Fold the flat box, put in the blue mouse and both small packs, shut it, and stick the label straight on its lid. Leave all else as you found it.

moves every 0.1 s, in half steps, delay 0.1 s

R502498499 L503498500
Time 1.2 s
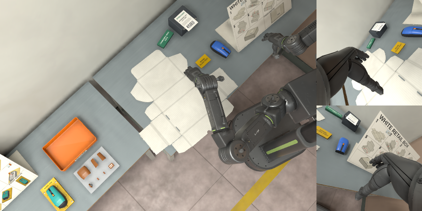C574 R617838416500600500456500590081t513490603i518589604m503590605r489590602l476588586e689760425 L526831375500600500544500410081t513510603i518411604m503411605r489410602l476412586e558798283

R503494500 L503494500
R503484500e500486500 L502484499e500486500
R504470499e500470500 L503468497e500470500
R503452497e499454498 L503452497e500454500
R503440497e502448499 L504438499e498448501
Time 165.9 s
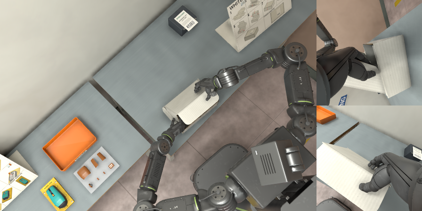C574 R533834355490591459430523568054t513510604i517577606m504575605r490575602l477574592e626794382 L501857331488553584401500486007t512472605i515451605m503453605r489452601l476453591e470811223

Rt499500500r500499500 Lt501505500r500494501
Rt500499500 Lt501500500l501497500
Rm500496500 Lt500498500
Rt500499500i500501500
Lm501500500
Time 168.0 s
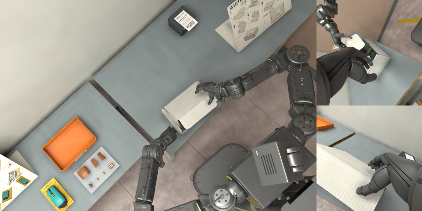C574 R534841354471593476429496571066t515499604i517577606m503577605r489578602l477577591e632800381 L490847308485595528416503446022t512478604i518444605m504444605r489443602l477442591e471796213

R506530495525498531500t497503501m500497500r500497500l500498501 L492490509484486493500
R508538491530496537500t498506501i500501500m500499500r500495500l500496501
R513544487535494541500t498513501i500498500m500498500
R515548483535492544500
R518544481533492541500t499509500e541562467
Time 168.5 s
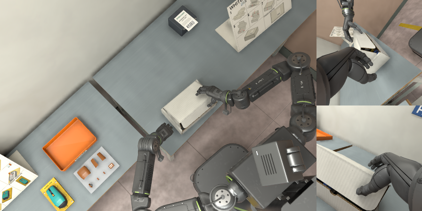C574 R534848353449586494433465566063t514500605i517577606m503575605r489573602l477574592e639812378 L488845310489599513423500437022t512478604i518444605m504444605r489443602l477442591e469795218

R516538482524492530500t499507500i500498500m500499500l500499500e532546472
R512528483i500497500m500498500r500499500l500498500e517528483
R507518479503500497500t499505500m500497500l500497500
R502508473497506480500i500498500r500499500
R497502467493508469500t500505500i500498500m500496500
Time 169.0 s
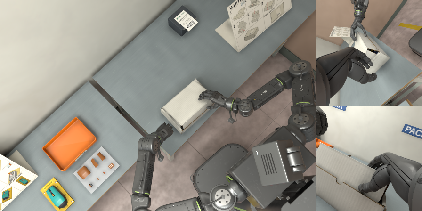C574 R537854351435576504439444556054t514508605i517573606m503575605r489575602l477572592e644821373 L488845310489598513423500437022t512478604i518444605m504444605r489443602l477442591e469795218

R497502464492506465500t500504500i500498500l500499500
R509516470491488466500t499500500i501500500m500497500r501500500l500501500
R522530477489470470500t499493500i501504500m500501500r500502500l500506500
R526536484491470482500t499489500i500506500m501503500r500503500l500507499
R523536487i500505500l500504499
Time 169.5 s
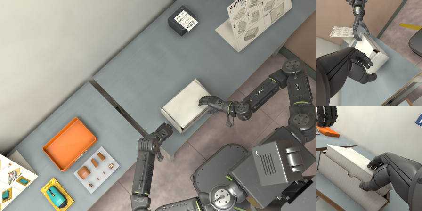C574 R538857344454589498426463556050t513511605i518572606m503576606r490575602l477573592e638819376 L487845310489598513423500437022t512478604i518444605m504444605r489443602l477442591e469795218

R514534489497492497500l500503499
Rt500499500i500499500m500497500r500498500l500501500e500502500
R504484502499496496500t501502500i500499500m500499500
R508444509500494490500t501509500i500496500m500497500
R516414526501484479500t501517499i500493500m500496500
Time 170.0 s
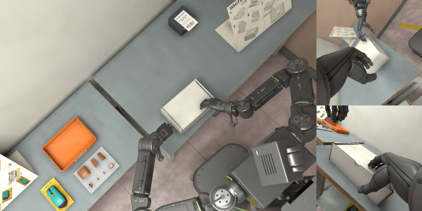C574 R541863342458590492420467550062t512503605i518576606m504578605r489578602l477578591e641818376 L488845310489598513423500437022t512478604i518444605m504444605r489443602l477442591e469795218

R524410537502474473500t501520498i500490500m500494500
R522432531501478476500t499493500i500503500m500499500
R514462517500486487500t499486500
hold
R503496500
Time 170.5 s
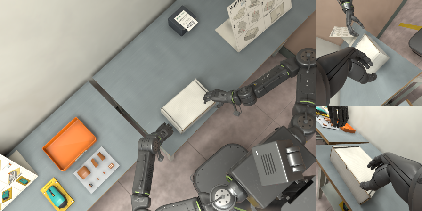C574 R545848348473596489410479539055t512507605i518574606m504575605r489577602l477578591e644801379 L488845310489598513423500437022t512478604i518444605m504444605r489443602l477442591e469795218

hold
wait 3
L504500499
hold
hold
hold
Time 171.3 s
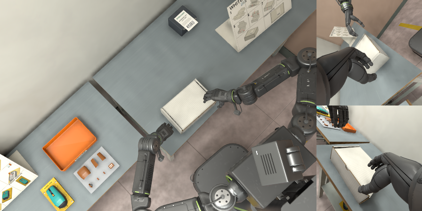C574 R545848348473596488410480538059t512503604i518576606m504575605r489577602l477578591e644801379 L488845310489598513423500437022t512478604i518444605m504444605r489443602l477442591e469795218

hold
B501495502
B504486505
B507476510
B509466514
B511457517
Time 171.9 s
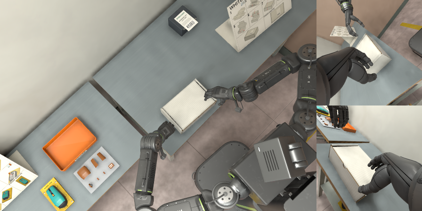C574 R547848352474596488409480537059t512503604i518576606m504575605r489577602l477578591e646801384 L491845314489598513424500435022t512478604i518444605m504444605r489443602l477442591e473796221

B514450520
B516444523
B517438525
B518434526
B519432527
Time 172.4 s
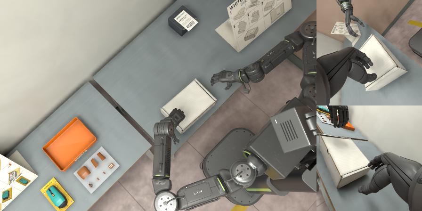C574 R557848376475596486406480528059t512503604i518576606m504575605r489577602l477578591e653801418 L505845332488598512430500429022t512478604i518444605m504444605r489443602l477442591e496796239

B520432528
B520433528
B519435527
B517439525
B515445522
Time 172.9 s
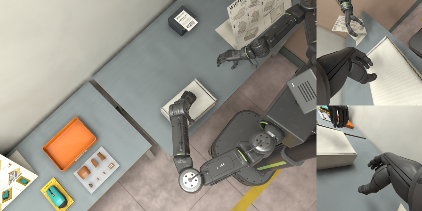C574 R566848402476596483404480519059t512503604i518576606m504575605r489577602l477578591e657801452 L518845353486598511437500422022t512478604i518444605m504444605r489443602l477442591e519796259

B513452519
B511459516
B509468513
B506478509
B503488505
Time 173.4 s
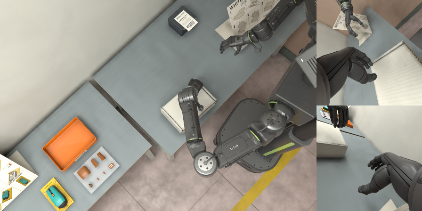C574 R570848416477596482403480514059t512503604i518576606m504575605r489577602l477578591e658801470 L525845365486598510442500419022t512478604i518444605m504444605r489443602l477442591e529795270

hold
hold
hold
hold
hold
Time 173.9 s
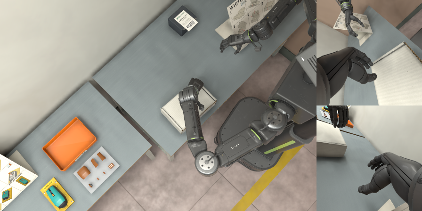C574 R570848417477596482403480513059t512503604i518576606m504575605r489577602l477578591e658801473 L525845365486598510442500418022t512478604i518444605m504444605r489443602l477442591e531795272

hold
hold
hold
hold
Lt500503501i500495501m500498500r500501500
Lt500513502i501484502m500489501r501510494l501504499
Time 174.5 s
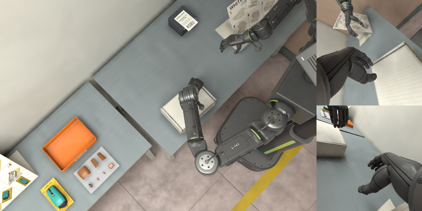C574 R570848417477596482403480513059t512503604i518576606m504575605r489577602l477578591e658801473 L525845366486598510442500419022t512478604i518444605m504444605r489443602l477442591e531796272

Lt500524501i501477501m501478502r502521480l503516491
Lt500528498i502474498m501473500r502523462l505525476
Lt501521497i501482497m501477498r502513464l504520464
Lm501487498r501502475l502509470
Lt500504499r500499493l500501483
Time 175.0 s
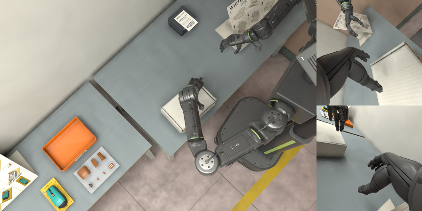C574 R570848417477596482403480513059t512503604i518576606m504575605r489577602l477578591e658801473 L525845366486598510442500418081t513509604i520412604m505412605r492467560l482468556e531796272

Lr500500498
R503500497502496499500t500503500i500499500m500497500r500497500l500498501 L503498503500498497500t500498501i500506501m500503500r500500498l500500498
R513502487502476490500t500509500i500494500m500492500r500491500l500492501 L501494520498488478500t500492501i500511501m500509500
R522504477503454482500t500512500i500490500m500488500r500488500l500488501 L500488541495478455500t500488501i500514501m500512500
R531504468508442478500t500512500i500490500m500488500r500488500l500488500 L498486558492470439500t500489501i500512500m500512500
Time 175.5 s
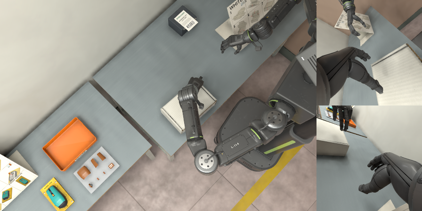C574 R571848416482597481402483506050t512508605i518572606m504570605r489571602l477572592e658800473 L525845367492599509445503416076t513507604i520420605m505417605r492467556l482468551e530796273

R532504464512440483500t500510500i500490500m500488500r500488500l499490500 L497484564493466434500i500511500m500512500
R536504461516442485500t500510500i500488500m500488500r500488500l500489500 L497486567495464433500t500496499i500511500m500512500
R536504458517444486500t500510500i500486500m500488500r500488500l500489500 L500486567496462434500t500497498i500512500m500512500
R536504458519444485500t500510500i500492500m500494500r500495500l500495500e455462498 L502488573499462434500t500493499i500507500m500512500e492520535
R536504461517446486500t500503500i500493500m500496500r500495500l500495500e453464496 L501490578500460436500t500490500i500506500m500505500e489528553
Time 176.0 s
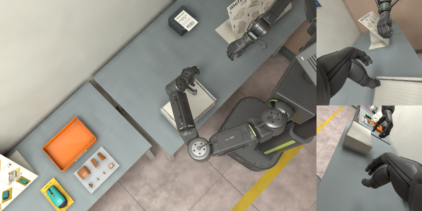C574 R579850408501599488407497464016t512524605i518554606m504551606r489552602l477554592e653793474 L526842381538592508474519405045t513495605i520438606m505435605r492467556l482468551e525800285

R526504474512462490500t500504500 L503496590505456439500t500488500m500505500e491534553
R514502486506480495500t501504499i500495499m500497499 L506500600510452446500t500489500
Rt500502500i500498499m500499500 L511504609517448458500t500496499i500504499m500505499r500500499l500500499
Rt500501500 L516510616522448472500t500499500i500501500m500501500
Ri500501500 L518516619528448493500t500499500i500501500m500501500
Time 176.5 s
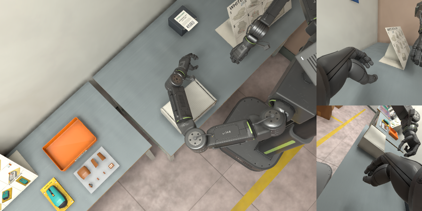C574 R582850405508600496417504445005t513530604i518548605m504548605r489549602l477551592e647788473 L527841403565569531515528405026t513482604i520444605m505443605r492467555l482468550e523807296

L522520621532448511500t500491498i500503499m500503499r500500499l501499499
L522524621534448526500t500498500i500499500m500499500r500500501l501500500
L524526619534450536500t500499500
L525528618534450542500l500500501e507518602
L528528618534450542500
